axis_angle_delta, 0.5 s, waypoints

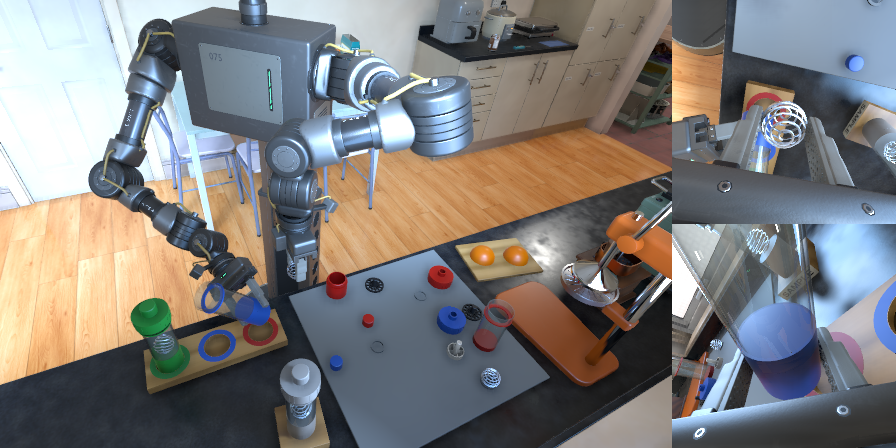R 479 184 93, 47 82 -32, 54 -55 -64, 56. L 430 274 229, -1 0 -100, 72 70 0, 40. Base. Camera 945 514 835, -73 -22 -65, -34 94 5

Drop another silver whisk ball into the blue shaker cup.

right position: 0.0 0.0 0.0; rotation: -0.55 -0.80 -0.25 0.2; gripper: 4.6
left position: 7.9 -9.7 2.9; rotation: -0.05 -0.01 1.00 7.2; gripper: 3.6
base: 0.0 0.0 0.0
